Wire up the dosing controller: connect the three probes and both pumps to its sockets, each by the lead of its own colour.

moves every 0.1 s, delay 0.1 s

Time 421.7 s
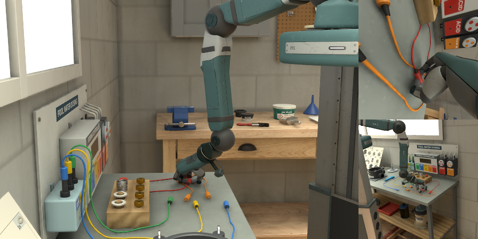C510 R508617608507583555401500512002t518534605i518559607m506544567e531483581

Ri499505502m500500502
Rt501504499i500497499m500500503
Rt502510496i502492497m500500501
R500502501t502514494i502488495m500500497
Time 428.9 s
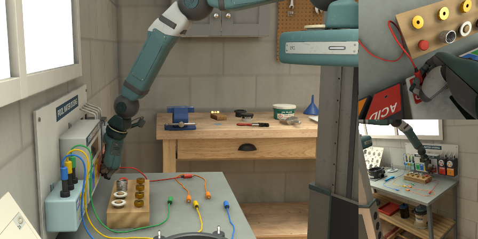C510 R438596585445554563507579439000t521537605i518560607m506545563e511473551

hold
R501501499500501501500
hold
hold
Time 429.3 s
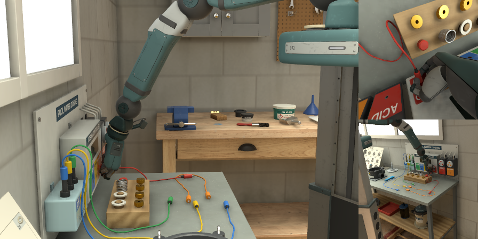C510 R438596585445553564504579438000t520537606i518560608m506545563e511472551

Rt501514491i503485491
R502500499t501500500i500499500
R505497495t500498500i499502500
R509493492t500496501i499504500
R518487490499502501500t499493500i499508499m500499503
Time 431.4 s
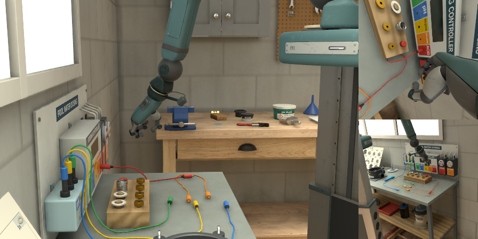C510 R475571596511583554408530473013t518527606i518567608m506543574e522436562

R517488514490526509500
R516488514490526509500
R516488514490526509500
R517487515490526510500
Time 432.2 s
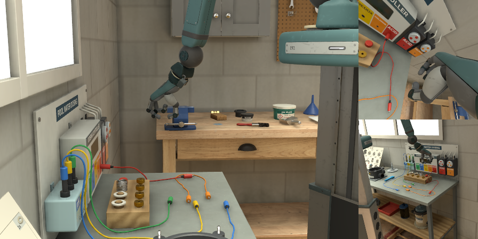C510 R489561606512598516409504541013t518527606i518567608m506543574e533425570

R520487515491525511500
R522487515491526512500
R522486516491526512500
R523486516491525511500
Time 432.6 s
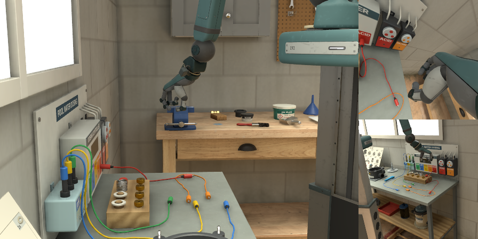C510 R496555612498600500430499572013t518527606i518567608m506543574e540421573

R524485517492524511500
R524486516493523510500
R522487514495519509500
R518488512497513506500
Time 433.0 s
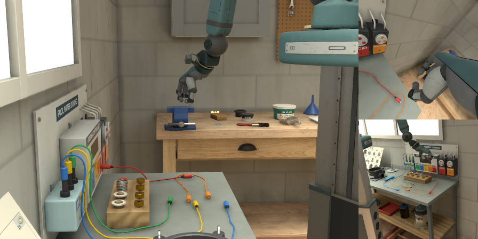C510 R505549618481598492459499591013t518527606i518567608m506543574e547416575

R515490510498508503500
R509495507499504501500
R504498503
hold
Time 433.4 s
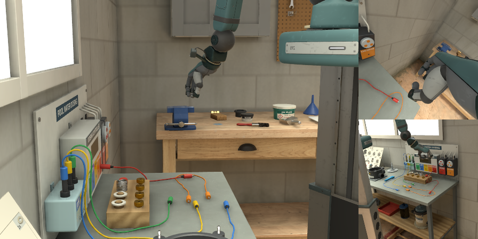C510 R510546621476597492469500595013t518527606i518567608m506543574e552413576

hold
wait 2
R500501500
R500505500e500505500
R500510500e500510500
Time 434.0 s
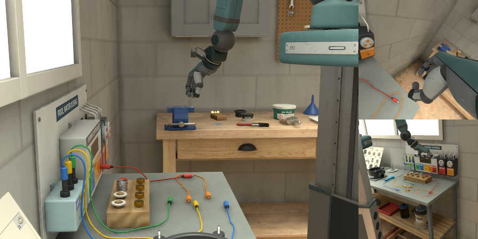C510 R510546621476597492469500595013t518527606i518567608m506543574e552413576

R500515500e500515499
R500519500e500520500
R500524500e499524501
R500527500e498526502
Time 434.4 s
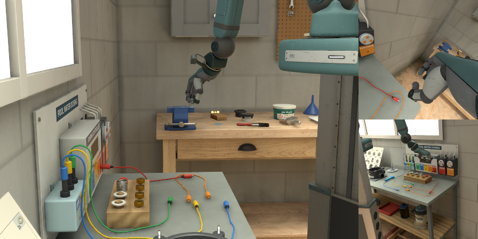C510 R510552621476597492469500595013t518527606i518567608m506543574e552419576

R500526500e499525502
R500523500e500523500
R500523500e500523500
R500523500e500523500
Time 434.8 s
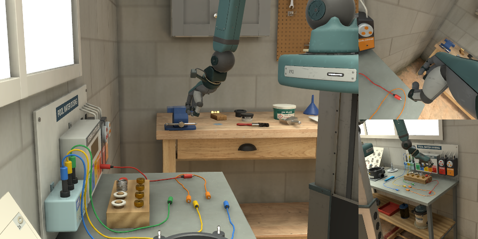C510 R510563621476597492469500595013t518527606i518567608m506543574e551429577

R500523500e500523500
R500522500e500522500
R500521500e500521500
R500521500e500521500
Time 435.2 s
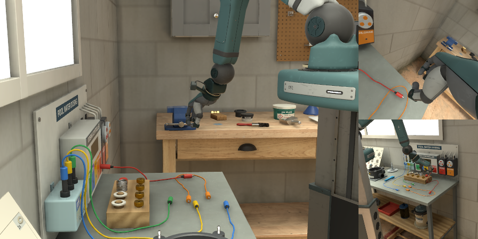C510 R510573621476597492469500595013t518527606i518567608m506543574e551439577

R500520500e500521499
R500521500e500521499
R501521500e500521500
R501521500e500521500
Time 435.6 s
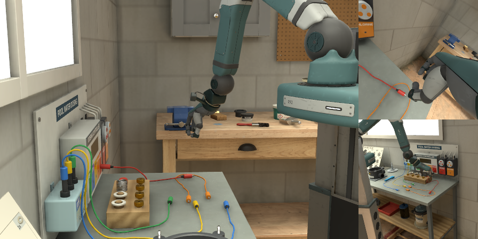C510 R510581621476597492469500595013t518527606i518567608m506543574e551448577

R500522500e500522500
R500522500e500522500
R500521500e500521500
R500520500e500520500
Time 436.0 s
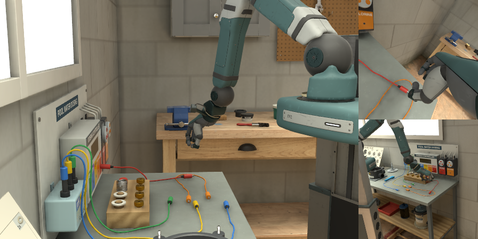C510 R510591621476597492469500595013t518527606i518567608m506543574e551457577

R500520500e500520499
R500518500e501519498
R500515500e503516497
R500509500e502511497
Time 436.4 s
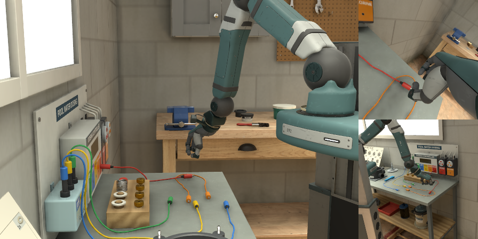C510 R510599621476597492469500595013t518527606i518567608m506543574e552465577

R500504500
hold
hold
hold
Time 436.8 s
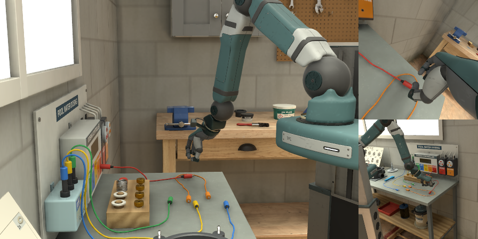C510 R510601621476597492469500595013t518527606i518567608m506543574e552468576

hold
R500510501500501501500
R500520502499502502500
R497530502499503502500
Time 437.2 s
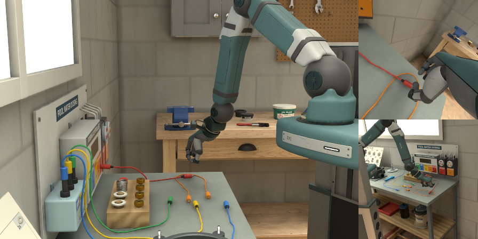C510 R510604621475597492470500595013t518527606i518567608m506543574e552469577

R493533502499502503500
R492528500
R492519499500499501500
R494512498
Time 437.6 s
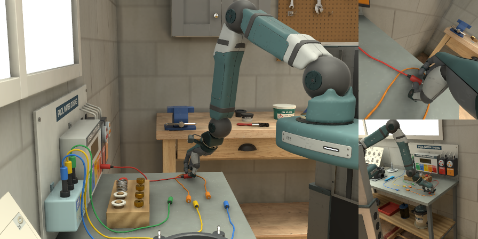C510 R507615622472596492472500596013t518527606i518567608m506543574e547480582

R496508498
hold
hold
Rt500505500i500495500
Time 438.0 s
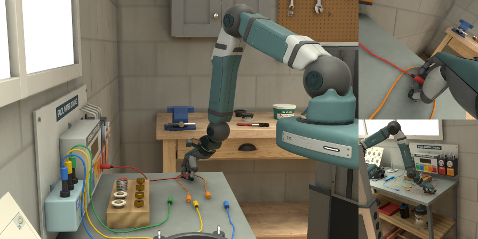C510 R505618622472596492471500596013t518527606i518567608m506543572e545483583

hold
Ri500495500
Ri501495500
Ri501495500
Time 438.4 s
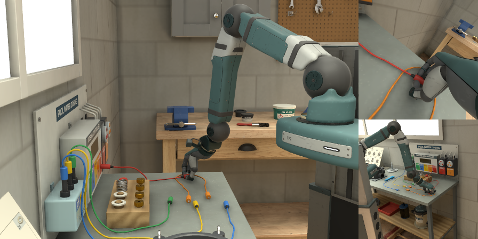C510 R505618622472596492471500596006t518532606i518562608m506543572e545483583

Rt500496500i501495500
Rt500498500i500499500
Rt500504498i500496497m500501500
Rt501510496i501492495m500501498
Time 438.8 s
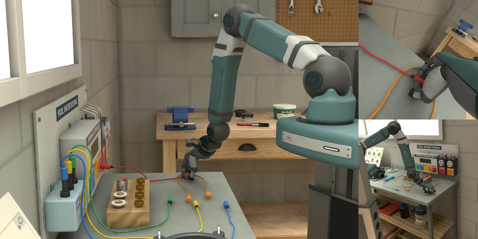C510 R505618622472596492471500596006t518530606i519558608m507543572e545483583

Rt501513494i502489493m500500497
R500502499500499499500t501511495m500500497
R500501499501496497500t501510496i502490495m500500497
R499500499502492494500t501508497i502491496m500500497
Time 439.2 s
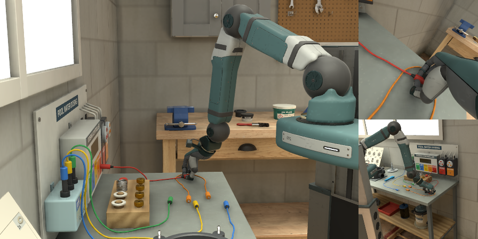C510 R506618622473596492470500595002t518534605i519557607m507544569e545484583

R499500500503488491500t501509496m500500497
R499501500504486490500t501510495i502489494m500500497
R499501500505485490500t501511495i502488494m500500497
R499500500506485490500m500501498
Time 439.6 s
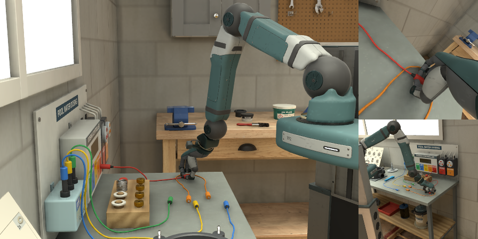C510 R506618622487599493454500589002t518534605i519558607m507544565e545483582

R500500500506485491500m500501498
R500500500506485491500
R499501499507485491500
R499501499507485492500
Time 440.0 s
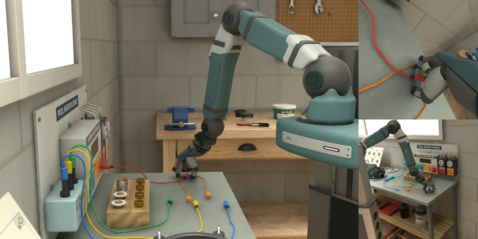C510 R506618622501600501436500577001t516535606i527556607m507545563e544482581

R499501499507485492500t504511494
R500501500508485493500
R500502500509485493500t503512494i494490495
R500502499509485493500
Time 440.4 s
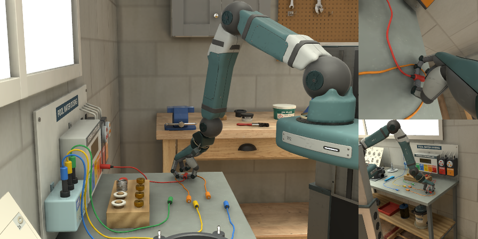C510 R506618622509599511423500563000t516535605i527556607m507545563e543481581

R501502499510485494500
R501503499510486494500
R501503499510486494500
R502504499511486494500
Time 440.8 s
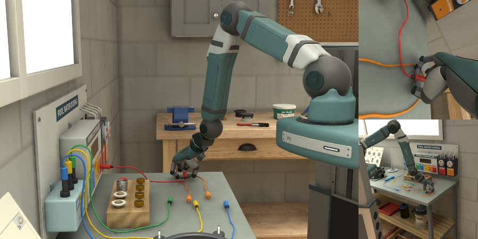C510 R506617623513595527411499546000t516535606i526556607m507545563e542482580

R502504499512487495500
R502505498512487495500
R503505499512489496500
R503506499510491496500
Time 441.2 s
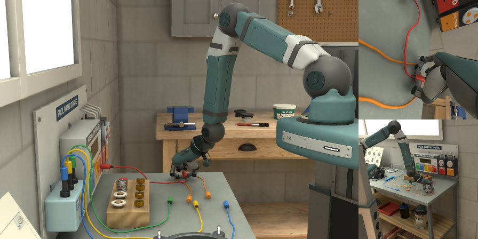C510 R505616623512587548404499526000t516535606i526556607m507545563e541483579

R503506499506494497500
hold
Rt503508496i494493496m500499503
R504507500t503501499i494500499m500499506
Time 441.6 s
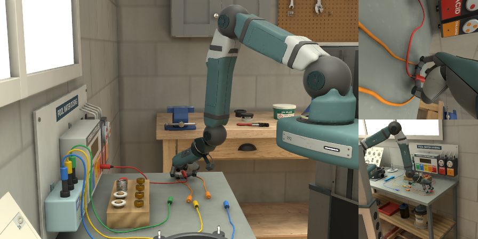C510 R505616623510583555402498520000t515535606i526556607m507545563e540484580

Rt502496501i494506500m500499510
Rt502495501i498506501m500500509
Rt501495500i498506501
Rt501496501i498505502
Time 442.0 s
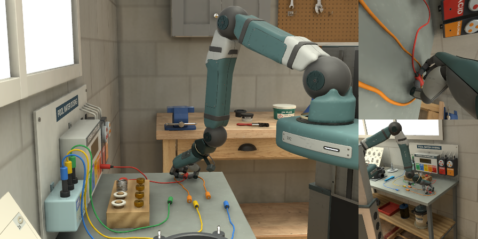C510 R505617623511583555402500519005t517532606i519561606m507543572e540485580

Rt501503501i499498502
Ri500497501
Ri500496501
Rt501500500i500499500
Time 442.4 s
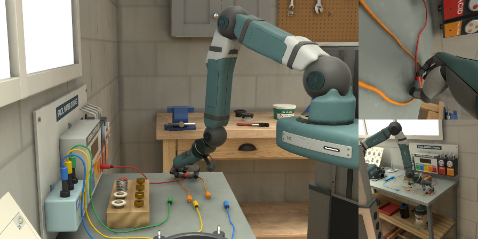C510 R506617623511583555402500519006t517532607i518562608m507544574e540485580

Rt501503498i501496498m500500499
Rt501508496i502492496m500500497
Rt501512494i502489494
Ri502490496m500500497
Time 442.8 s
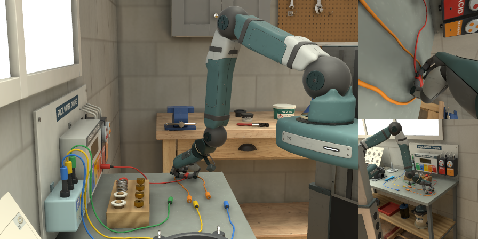C510 R506617623511583555402500519003t517534605i519559606m507544572e540485580

Rt502511495i502490496m500500497
Rt502511495m500500497
Rm500500497
Rm500500497
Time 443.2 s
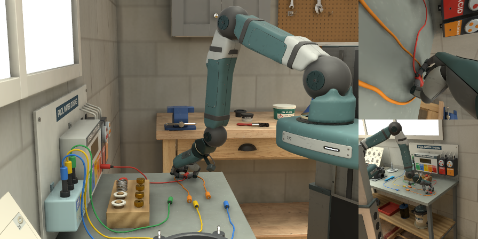C510 R506617624511583555402500520002t517535606i520559606m507544569e540485580

hold
Rm500500497
R501499499
R501494499
R499484500501498498500m500501498
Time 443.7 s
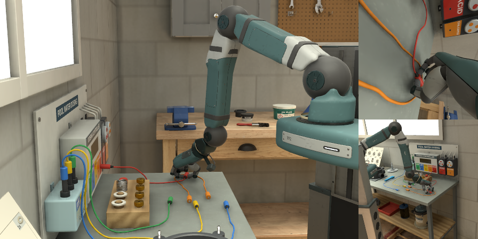C510 R506617623511583555402500520002t517535606i520559607m507544565e540485580

R497474500502495495500t502507496i500493497
R491468497503490491500t502503498i499496498m500501498
R482469493505483487500
R475474491506478484500t501504498i500496499
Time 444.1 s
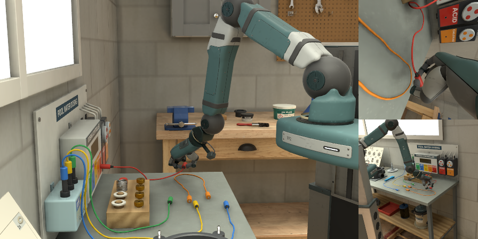C510 R503606622512580559401508509003t518534606i519559607m507545563e542476575

R472480491507476483500
R472485491507476483500t500506497i501495498
R472488491507476484500t500507497i501493497
R472490490507476485500t500509496i501492496
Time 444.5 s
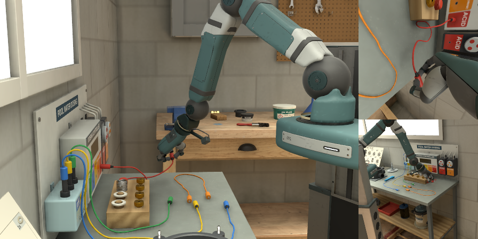C510 R492598619508571570408533477003t518534606i518559607m507545562e542469568

R472492490506476485500t501510495i501491495
R473493490506475485500t502511494i502491495
R473493490507475486500t502512494i502490495
R473493491507474487500t502513494i502489495
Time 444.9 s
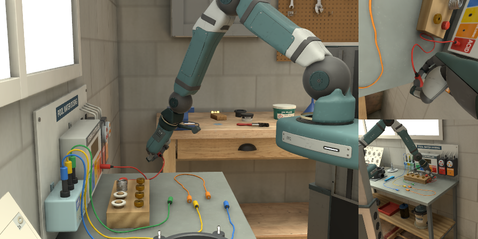C510 R480594616496563577431554452003t518534606i518559607m507545562e538469563

R473493491506474487500
R472494491506474487500
R470495491505474487500
R468497491505474488500
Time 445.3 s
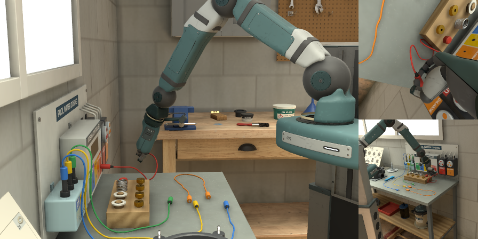C510 R468591612478558578464570438002t518535606i518559607m507545562e535470560

R466498491505473489500
R465501490504475490500
R466504491503479492500
R471506493502485495500
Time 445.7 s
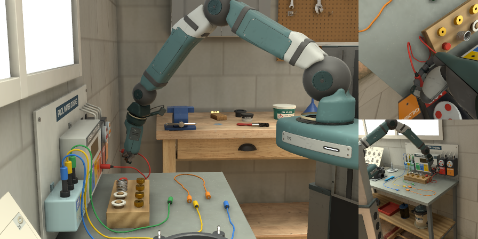C510 R453591608459558570499577436002t518535606i518559607m507545562e529476558

R478507495501492498500
R487505497
R495503498t501511495i502490495
Rt500507497i501494497
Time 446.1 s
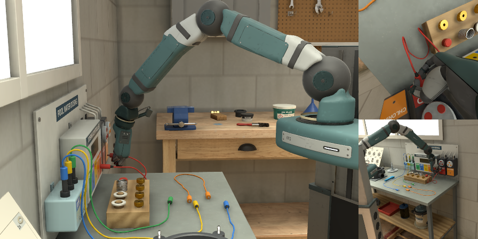C510 R445593606454559567509578438002t518535606i518559607m507545562e524483557

Rt501505498i501495498
hold
R499502500500499498500
R498505500498497495500
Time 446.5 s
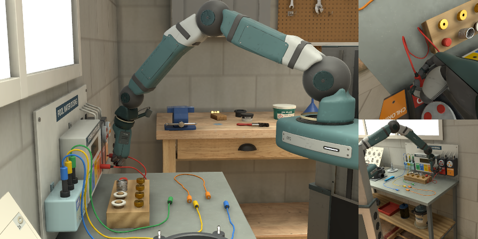C510 R445593606454559567509578438003t518534606i518559608m507545562e524483557

R497507500498497495500
R497506500499499497500
R498504500
R497502500
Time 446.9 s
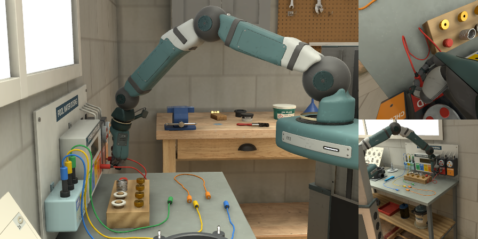C510 R444596606456563564515576436003t518534606i518559608m507545562e522487558

R496502500
R496501500
R496500500
R496499500500499499500
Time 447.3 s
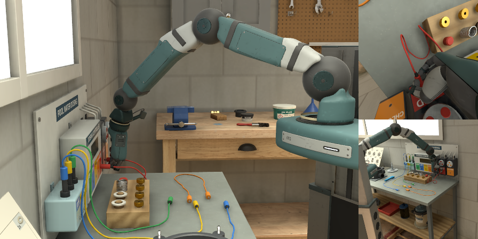C510 R442597606456563564515576436003t518534606i518559608m507545562e521488558

R496499500t500506497i501494497
R496500500500499499500t499508496i501493496
Rt499509496i501491496
Rt500510495i502491495
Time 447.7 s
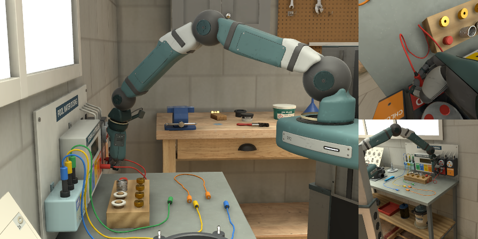C510 R441596606456563563517575436003t519534606i518559607m507545562e521489558

Rt500511495i502490495
R497499500500503501500t501519489i504483489m500500501
R494498500500507504500t502527481i505476481
R492498500500507505500t502527481i506475481
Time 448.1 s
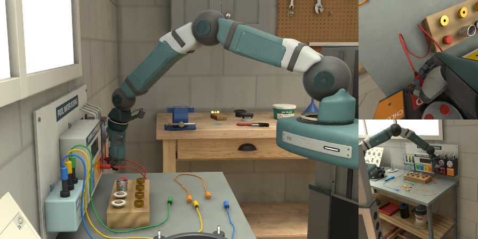C510 R441596606457563564514575436002t520535606i518559607m507545563e521489558

R492497500500503502500
R491496501500499499500
R490496502500497498500i506474480
R489497502500497497500
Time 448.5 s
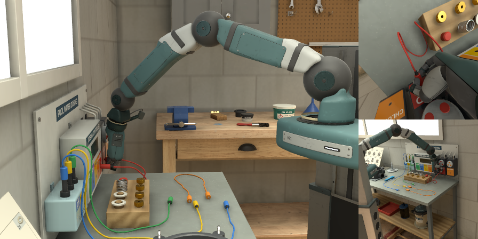C510 R440596606458563565511575435001t520537605i519559608m507545563e520490558

R491497501500497497500
R491497501
R491497501500499500500
hold
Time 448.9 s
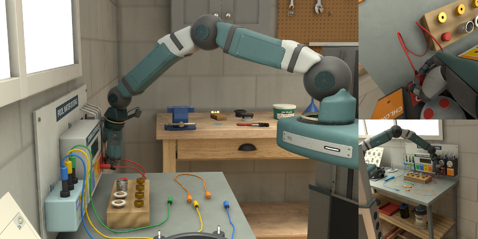C510 R439596606458565563516574435000t521537605i519560608m507545563e520493558

hold
R496499500501504505500
R500499498502507508500
R502500498501506507500
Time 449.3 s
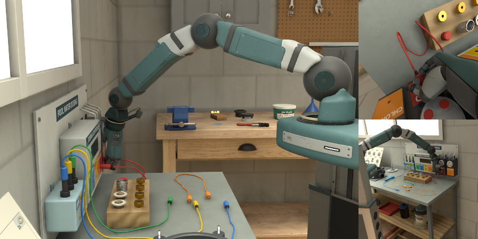C510 R439596606458564564514575435000t520537605i519559608m507545563e520492558

R502500499501504504500
R501499499500502502500
hold
hold
